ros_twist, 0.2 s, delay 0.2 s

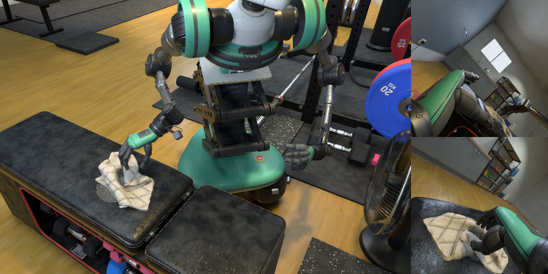R 328 -452 548, 12 -30 -95, 22 -92 32, 40, tips 15 19 125, 21 74 125, 4 74 125, -13 75 122, -28 77 109. L 388 76 568, -21 -96 17, -95 16 -29, 96, tips 15 12 123, 21 -106 124, 4 -106 125, -13 -107 122, -28 -104 102. Camera 1169 -402 1268, -78 19 -59, 23 97 1

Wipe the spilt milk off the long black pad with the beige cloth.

right_twist: {linear: {x: 0.049, y: 0.040, z: 0.001}, angular: {x: -0.16, y: 0.01, z: 0.11}}
right_gripper: {position: 0.040}
right_thumb: {thumb_x: 0.000, thumb_y: 0.000, thumb_z: 0.000}
right_index: {index_x: 0.000, index_y: 0.000, index_z: 0.000}
right_middle: {middle_x: 0.000, middle_y: 0.000, middle_z: 0.000}
right_ring: {ring_x: 0.000, ring_y: 0.000, ring_z: 0.000}
right_little: {little_x: 0.000, little_y: 0.000, little_z: 0.000}
left_twist: {linear: {x: 0.000, y: 0.000, z: 0.000}, angular: {x: 0.00, y: 0.00, z: 0.00}}
left_gripper: {position: 0.096}
left_thumb: {thumb_x: 0.000, thumb_y: 0.000, thumb_z: 0.000}
left_index: {index_x: 0.000, index_y: 0.000, index_z: 0.000}
left_middle: {middle_x: 0.000, middle_y: 0.000, middle_z: 0.000}
left_ring: {ring_x: 0.000, ring_y: 0.000, ring_z: 0.000}
left_little: {little_x: 0.000, little_y: 0.000, little_z: 0.000}
